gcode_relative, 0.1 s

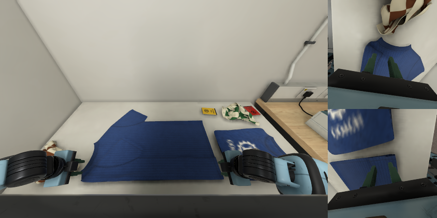R 284 -264 924, 31 0 -95, -95 -2 -31, 34. L 282 372 934, 34 1 -94, 93 10 34, 34. Base. Head 0 42. Camera 96 0 1448, 74 0 -67, 0 -100 0

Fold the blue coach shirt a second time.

T1 G91 G1 X10.4 Y-0.5 Z13.1 A0.0 B0.9 C0.3 S33.6
T2 G91 G1 X13.8 Y-2.2 Z13.1 A-0.8 B-0.3 C2.6 S33.6
